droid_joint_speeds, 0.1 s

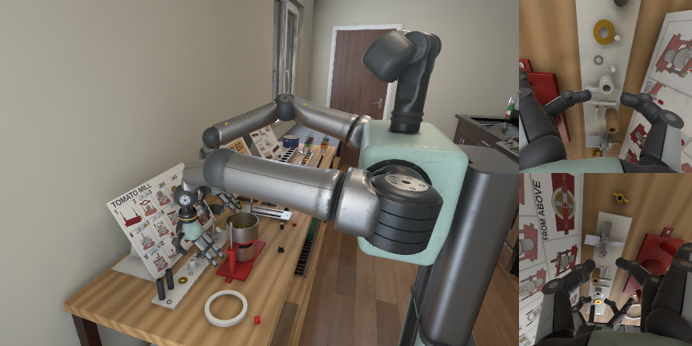R joints 107 15 -128 69 -64 27 -51, 652 -172 130, 0 0 -100, -97 -26 0, 30, tips 0 -24 145, 23 101 131, 0 23 146, -23 101 131. L joints 95 -6 -126 50 -64 26 -29, 642 12 50, 0 0 -100, 100 0 0, 39, tips 0 30 129, 23 -102 129, 0 -27 131, -23 -103 129. Torso joints 810. Base. Camera 154 705 676, 31 -88 -36, -94 -33 1

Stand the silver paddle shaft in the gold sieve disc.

[0.00, 0.00, 0.00, 0.00, 0.00, 0.00, 0.00, 0.76, 0.000, 0.000, 0.000, 0.000, 0.000, 0.000, 0.000, 0.000, 0.000, 0.000, 0.000, 0.000, -0.02, -0.02, -0.01, -0.03, 0.01, 0.00, 0.00, 0.70, 0.000, 0.000, 0.000, 0.000, 0.000, 0.000, 0.000, 0.000, 0.000, 0.000, 0.000, 0.000, 0.000, 0.000, 0.000, 0.00]
